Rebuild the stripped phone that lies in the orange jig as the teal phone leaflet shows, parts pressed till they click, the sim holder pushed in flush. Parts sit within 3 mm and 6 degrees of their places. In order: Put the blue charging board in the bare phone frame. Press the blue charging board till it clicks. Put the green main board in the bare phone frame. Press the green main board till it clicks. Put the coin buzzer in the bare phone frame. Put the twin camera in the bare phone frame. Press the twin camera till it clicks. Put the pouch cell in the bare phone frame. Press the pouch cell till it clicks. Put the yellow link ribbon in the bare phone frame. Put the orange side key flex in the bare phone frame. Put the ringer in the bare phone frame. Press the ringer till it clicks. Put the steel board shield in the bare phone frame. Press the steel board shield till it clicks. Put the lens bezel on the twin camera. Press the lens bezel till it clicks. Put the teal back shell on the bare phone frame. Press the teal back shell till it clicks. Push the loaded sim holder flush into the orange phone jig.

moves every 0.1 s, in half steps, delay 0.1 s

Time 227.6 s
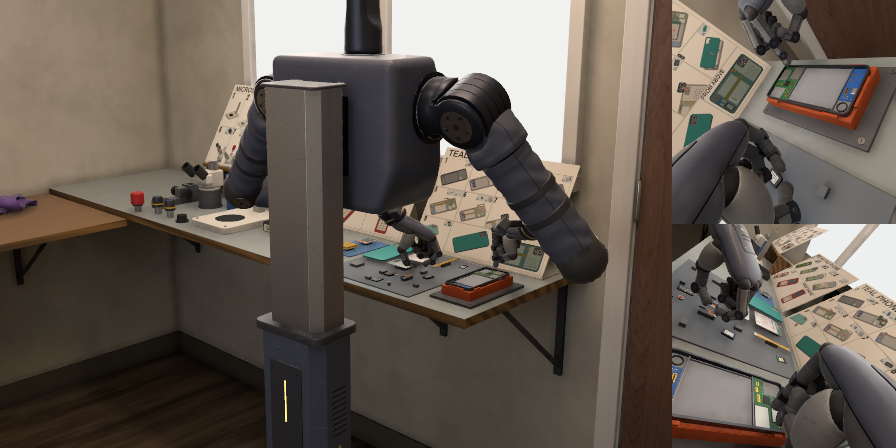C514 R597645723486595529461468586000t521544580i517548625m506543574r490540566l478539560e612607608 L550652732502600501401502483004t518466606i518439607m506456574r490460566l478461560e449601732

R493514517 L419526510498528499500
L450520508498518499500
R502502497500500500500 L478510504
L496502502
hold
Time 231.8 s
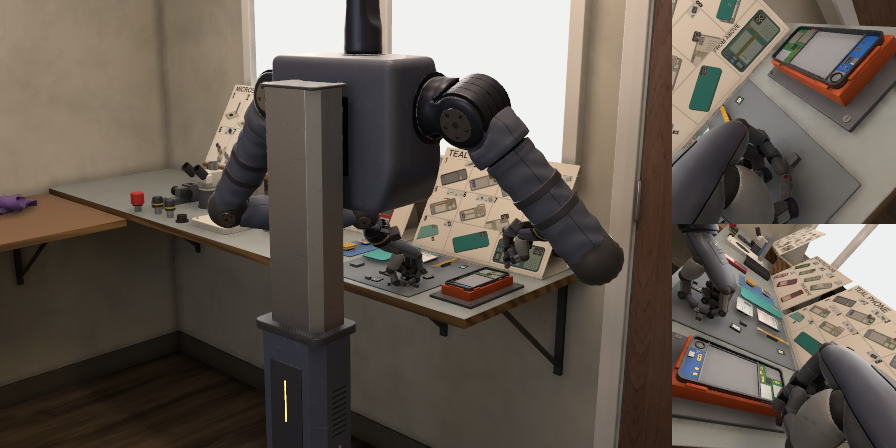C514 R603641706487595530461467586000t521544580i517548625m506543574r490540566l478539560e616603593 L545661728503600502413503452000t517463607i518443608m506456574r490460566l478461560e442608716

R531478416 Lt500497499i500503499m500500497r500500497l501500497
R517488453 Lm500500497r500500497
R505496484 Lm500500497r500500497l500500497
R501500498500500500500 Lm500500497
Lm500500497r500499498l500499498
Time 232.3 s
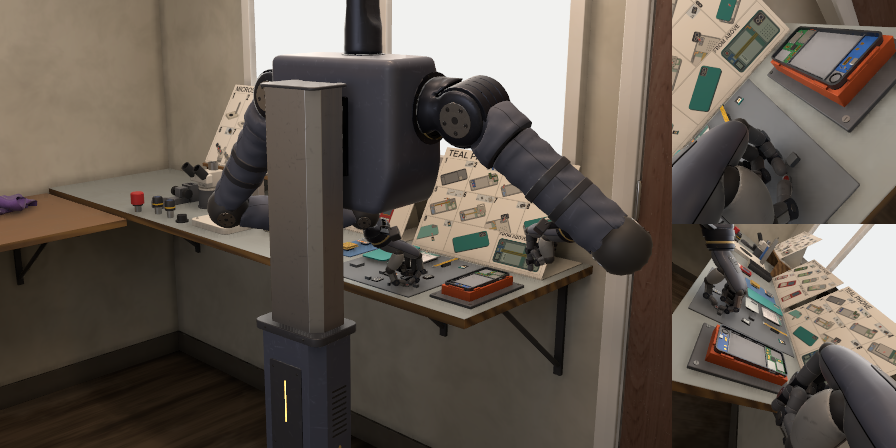C514 R610636687487595530462467586000t521544580i517548624m506543574r490540566l478539560e619592575 L545661728503600502413503452000t517464606i519444607m506456570r490460562l479461556e442608716

hold
hold
L504492498499498502500r499499499l500499499
L513480492499496502500
L540466472500488500500
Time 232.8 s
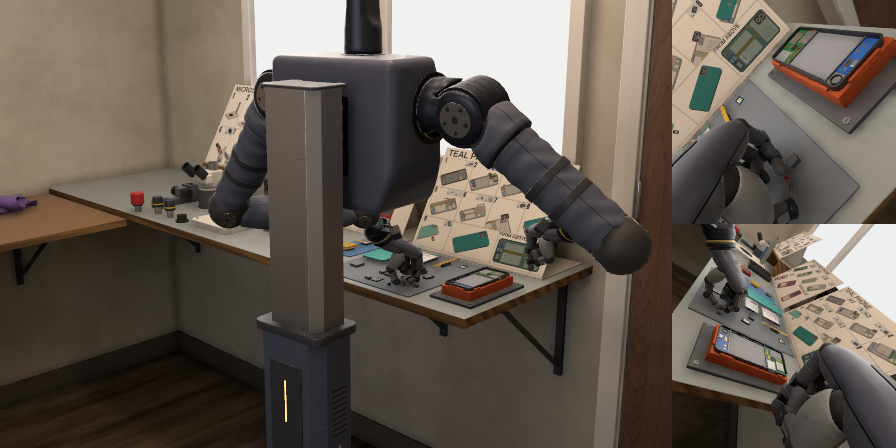C514 R610636687487595530462468586000t521544580i517548624m506543574r490540566l478539560e619592575 L546660728502600501413502451000t517464606i519444608m506456567r490459560l478459554e442608716

L570458452500480500500
L590460437500474500500
L593470434502472501500
L572488449502478501500e594532445
L546500467500486500500e558514468
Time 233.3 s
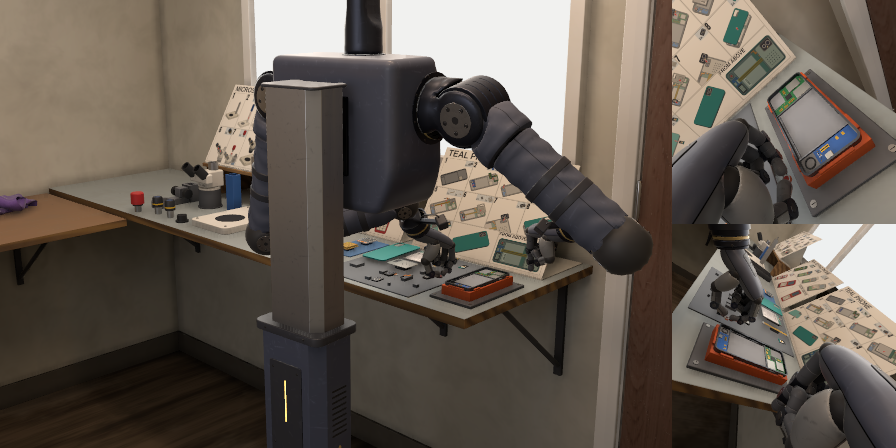C514 R610636687487595530462468586000t521544580i517548624m506543574r490540566l478539560e619592575 L566651714502600502425502434000t517464606i519444608m506456567r490459559l478459553e464621703

L521504485
L505502496500498500500
hold
hold
hold
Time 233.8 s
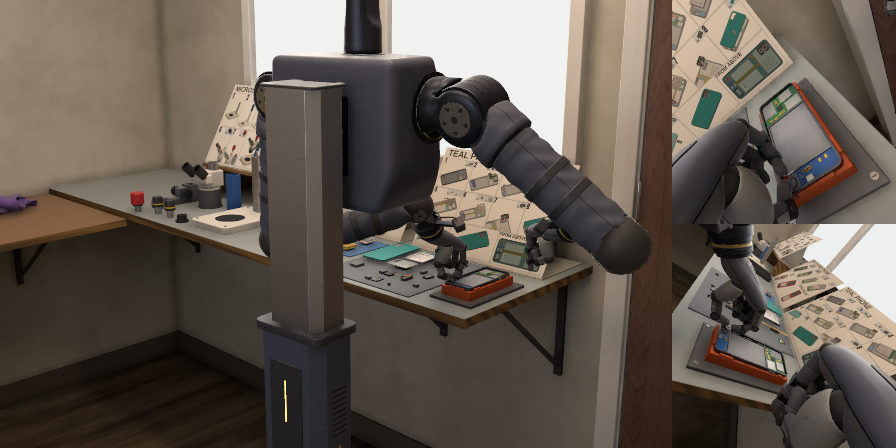C514 R610636687487595530462468586000t521544580i517548624m506543574r490540566l478539560e619592575 L570652711501600502428502431000t517464606i519444608m506456567r490459559l478459553e472622698

hold
hold
L498502499
hold
hold
hold
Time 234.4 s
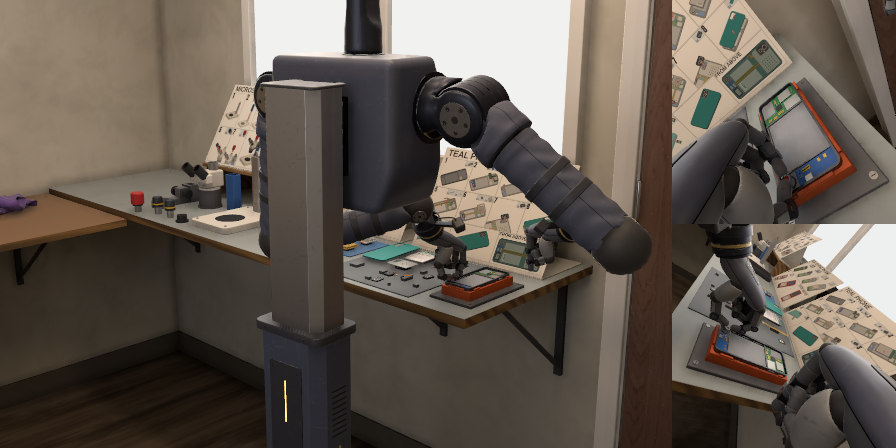C514 R610636687487595530462468586000t521544580i517548624m506543574r490540566l478539560e619592575 L570652711501600502428502431000t517464606i519444608m506456567r490459559l478459553e472622698

L499504502
L499508502
hold
hold
hold
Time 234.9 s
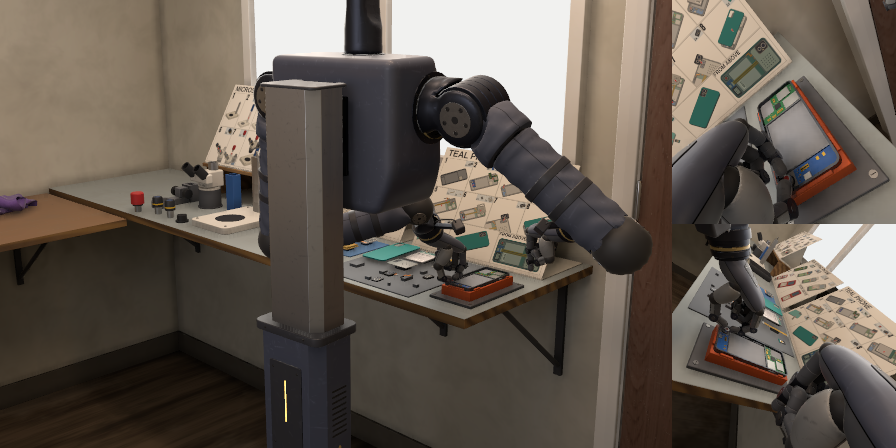C514 R610636687487595530462468586000t521544580i517548624m506543574r490540566l478539560e619592575 L570653711501600502428502431000t517464606i519444608m506456567r490459559l478459553e472622698

Lt500499499i500502499
Lt499500500i500501500
Lt500502500i500498500
Lt500503500i499497500
Li499495500m500500501r500500501l500500501
Lm500500502r500500502
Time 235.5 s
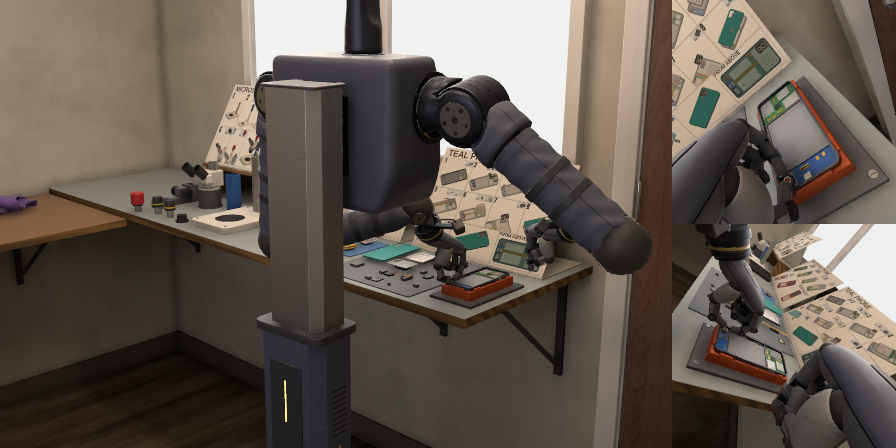C514 R610636687487595530462468586000t521544580i517548624m506543574r490540566l478539560e619592575 L570653711501600502428502431002t517466606i518442608m506456567r490459559l478459553e472622698

Ll500500503
Li500499500m500500502r500500502l501502503
Lm500500502r500500502l501502503
L500496500m500500502r500500502l501501503
L500488500m500500502r500500502
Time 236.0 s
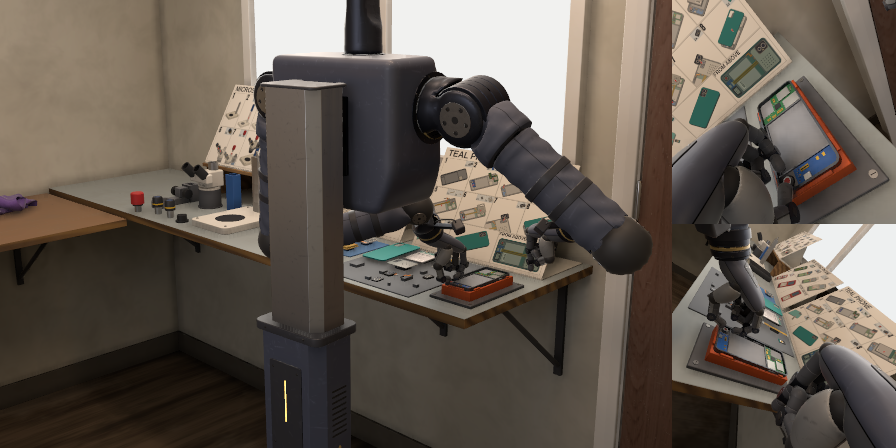C514 R610636687487595530462468586000t521544580i517548624m506543574r490540566l478539560e619592575 L570653711501600502428502431005t517467606i518439608m506456569r490459562l478461557e472622698

L498480499m500500502r500500502
L498482499m500500502r500500502l500500501
Lt501500500m500500502
Lm500500502r500501501
Lm500500502
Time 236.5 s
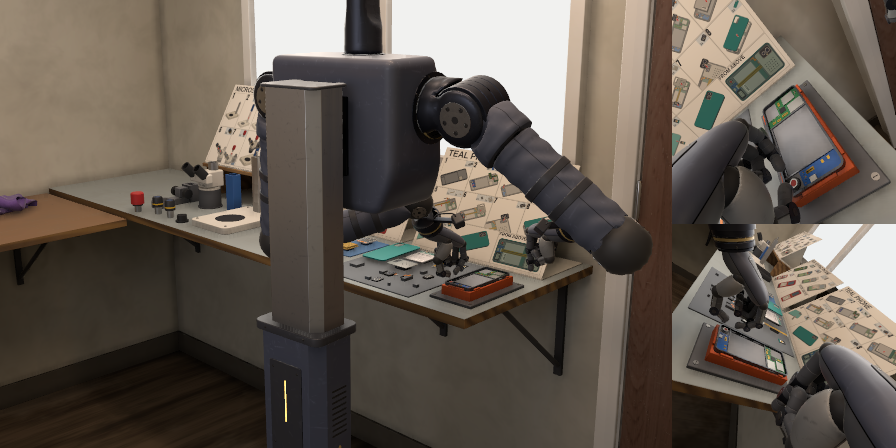C514 R610636687487595530462468586000t521544580i517548624m506543574r490540566l478539560e619592575 L569650711501600502428502431005t518467606i518438608m506457573r490459565l478461560e472622698

hold
R483500510 L492496511t500498499i500502499
R453500527 L476490530500504497500t501490495i502510495m500500498r500500498l501500498
R420504548 L454490556500506497500t500498499i500503499m500499500r500500501l501500500
R395512562 L435496579500510500500t501490496i502509496m500500498r500500499l501500499
R385522570 L424504591500512500500t499503503i499497503m500500502r500500501l500500501e413460568
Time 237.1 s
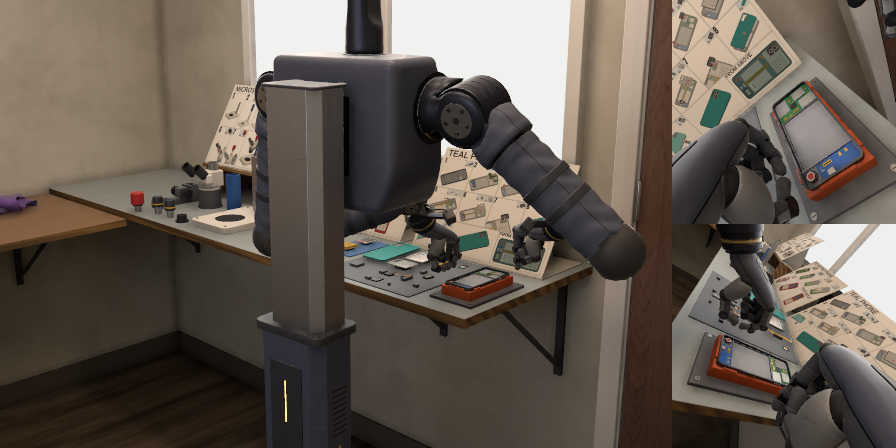C514 R604636691487595530462467586000t521544580i517548624m506543574r490540566l478539560e617597580 L566649715502600502427503432000t518462604i519444605m506457573r490460565l479461559e466621703

R383530568 L423510592500512500500t500499500i500503500m499500500r500500499l500500499e408448569
R398538559 L426514592500510500500t499505503i499496503m500500502r500500501l500500501
R420542546500500500500 L427520590500510500500
R450534528 L435526579498510499500m500500501
R479516512 L451528561498508499500t500501501
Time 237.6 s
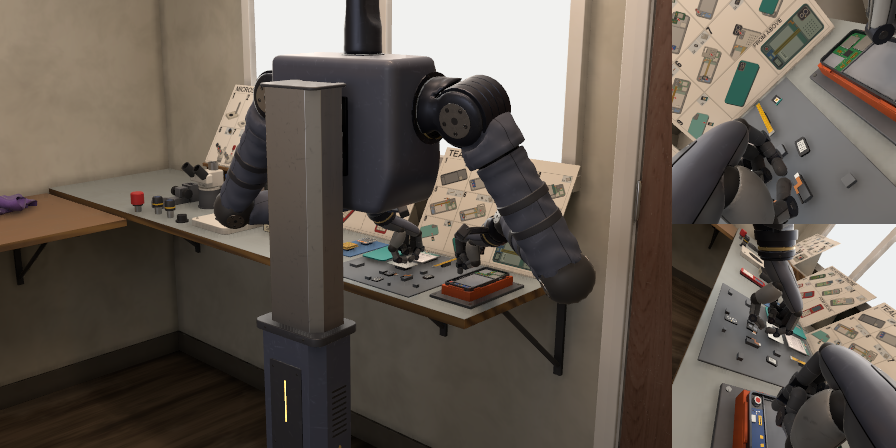C514 R573645709487595529462468587000t521544580i517548624m506543574r490540566l478539560e602613597 L544652742502600502420503441000t518463606i519443607m506457574r490460566l479461559e443607719

R496504502 L469522536500504500500
L487512515
L498502503
hold
hold
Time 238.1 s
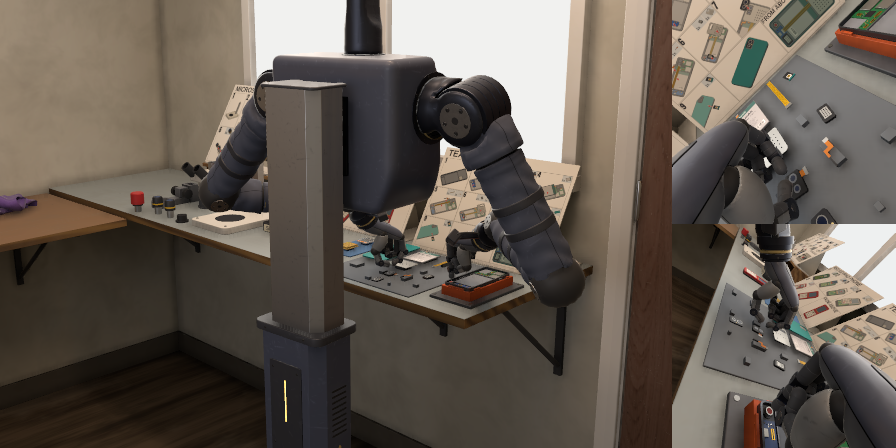C514 R570648711487595529462468586000t521544580i517548624m506543574r490540566l478539560e600615598 L537656751503600501417503444000t517464607i519442608m506457575r490460566l479461560e436600723

R500508500
R501514498
R500514497
R501512498
R500508500
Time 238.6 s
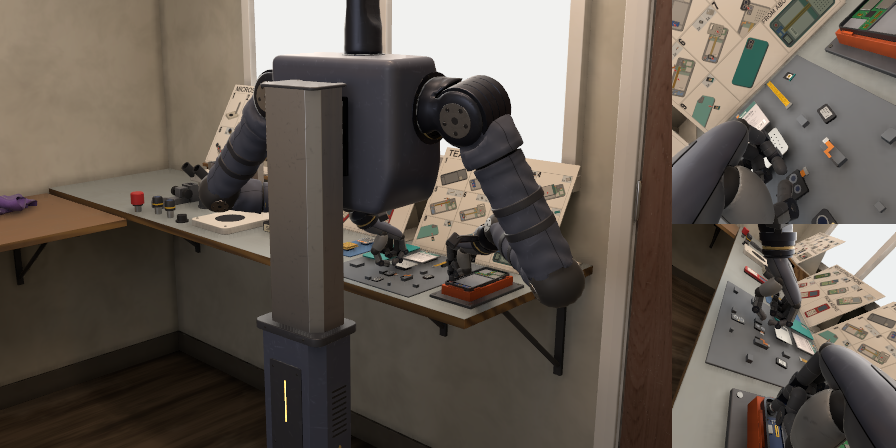C514 R570650710487595530462468586000t521544580i517548624m506543574r490540566l478539560e599615598 L537656751503600501417503444000t517464607i519442608m506457575r490460566l479461560e436600723

hold
hold
R509482494i500501500e502498494
R523462485
R554460467i500501500
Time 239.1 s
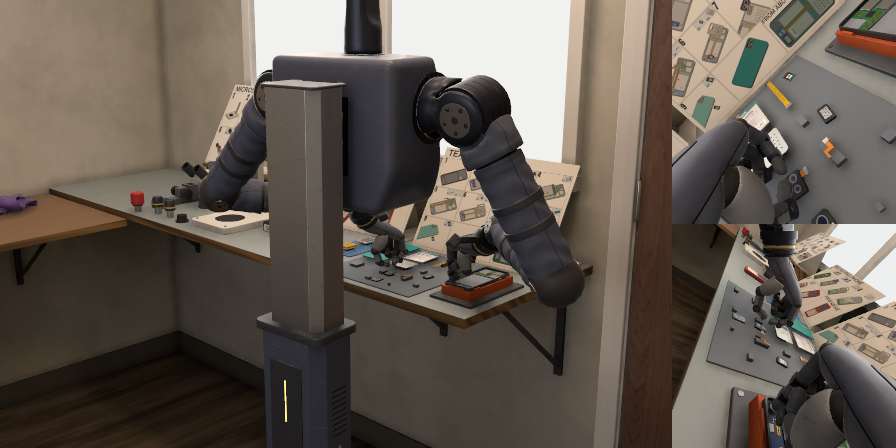C514 R571649710487595530462468586000t521544580i517547624m506543574r490540566l478539560e600614597 L537656751503600501417503444000t517464607i519442608m506457575r490460566l479461560e436601723

R583470451
R598476443i500502501
R598476443
R598476443
R594478445e535444449
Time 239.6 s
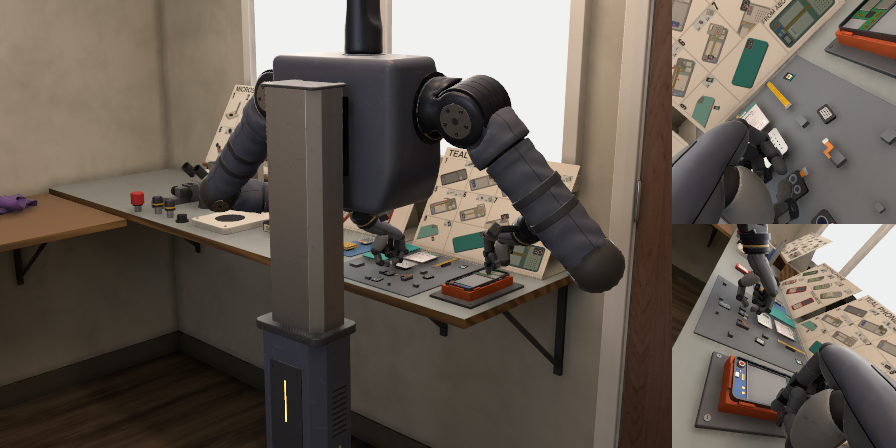C514 R592640698487595530462468586000t521544580i518547624m506543574r490540566l478539560e613602585 L537656751503600501417503444000t517464607i519442608m506457575r490460566l479461560e436600723

R579482453
R558488465 L500500500
R531492481
R511498495
hold
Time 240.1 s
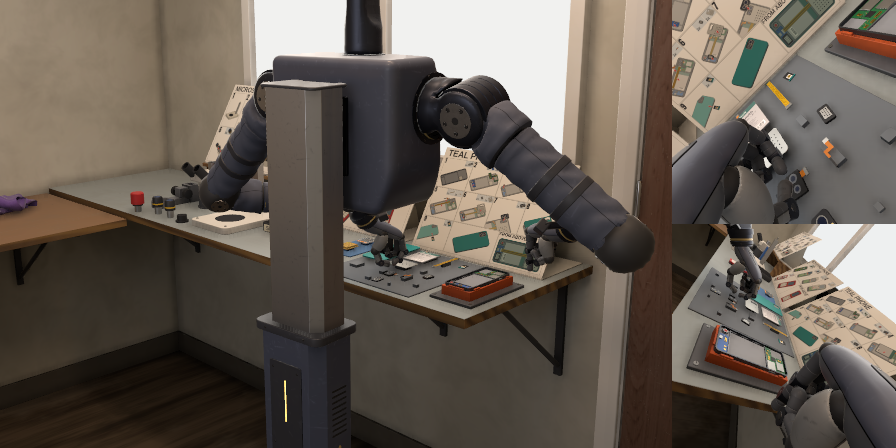C514 R610636687487595530462467586000t521544580i518548625m506543574r490540566l478539560e619591575 L537656751502600501417503444000t517464607i519442608m506457575r490460566l479461560e436601723

hold
L500512500
L501524498
L500524497
L498516499
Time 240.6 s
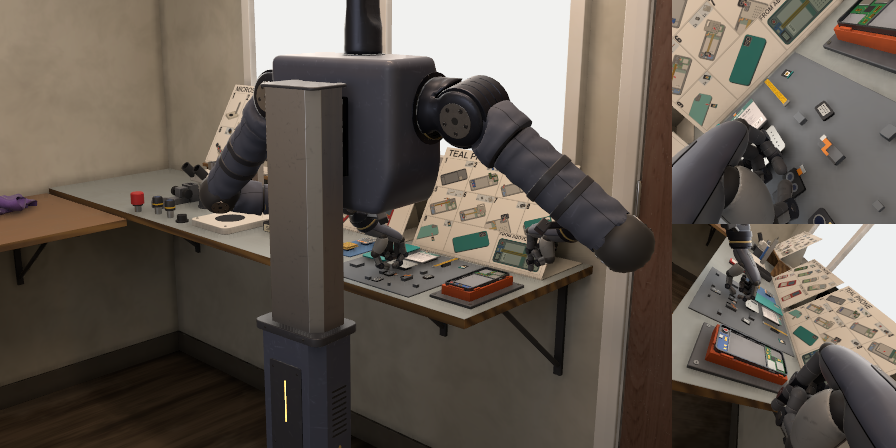C514 R610636687487595530462468586000t521544580i518548625m506543574r490540566l478539560e619591575 L537659751502600501417503444000t517464607i519442608m506457575r490460566l479461560e437601722

L500508500
hold
L500502500
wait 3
Li499500500
hold
hold
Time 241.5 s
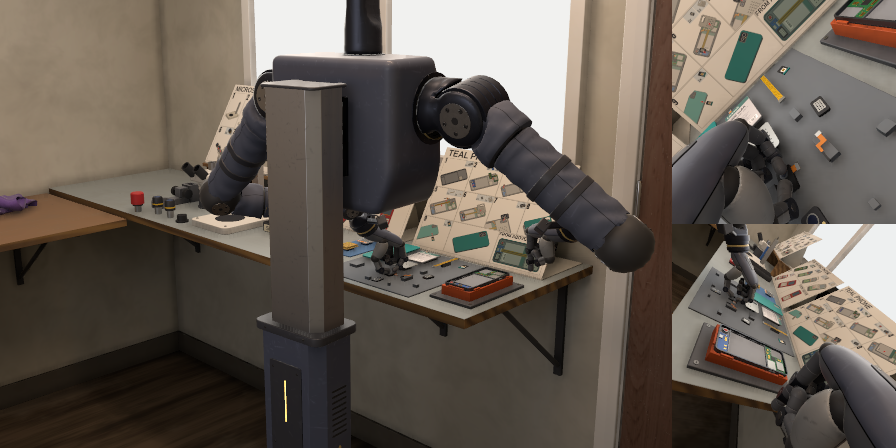C514 R610636687487595530462468586000t521544580i518548625m506543574r490540566l478539560e619591575 L537661751503600501417503444000t517464606i518443608m506457574r490460566l479461560e437602721

hold
L500504500
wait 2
R500500500 L503504490
L505502479
L507502470
L506502472i499499501
L504502481
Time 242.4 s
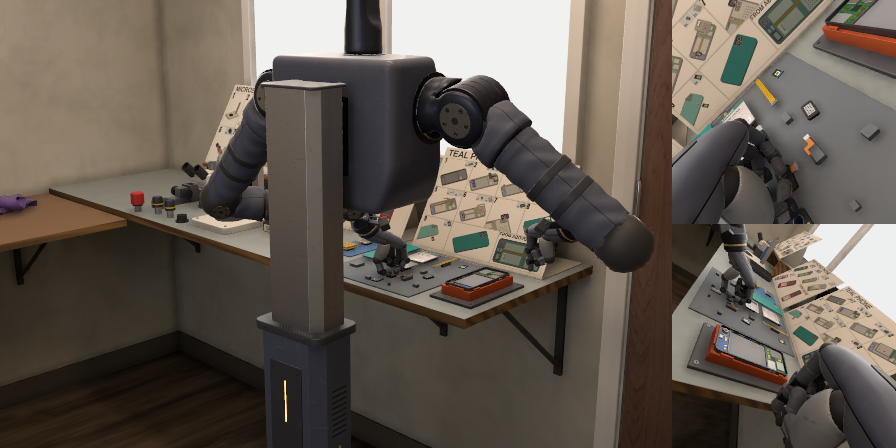C514 R610636687487595530462468586000t521544580i518548625m506543574r490540566l478539560e619591575 L538661746503600501417503444000t517463606i518443607m506457574r490460566l479461560e437603719

hold
L501500498
L500494500
L500482500
L500472500
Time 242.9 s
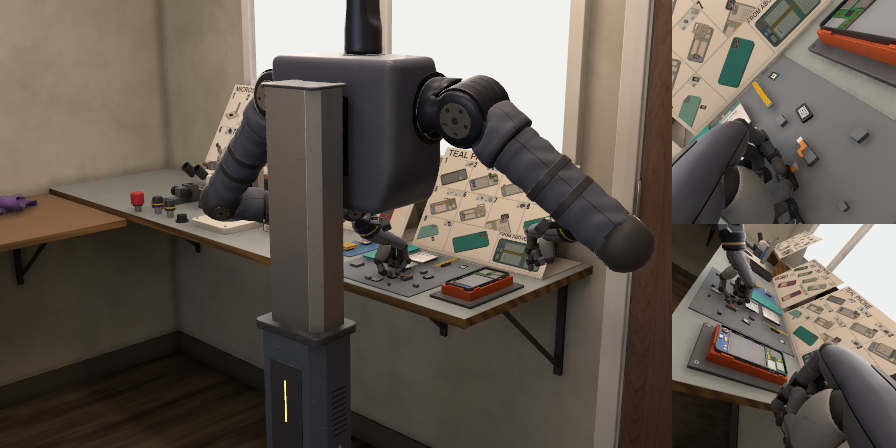C514 R610636687487595529462468586000t521544580i518548625m506543574r490540566l478539560e619591575 L538660745502600501417503444000t517464606i518442608m506457575r490460566l479461560e437604718

L500478500i500501500
hold
hold
hold
L500500503502492501500t500508501i499492499
L500500503502484501500t499512500i498488499
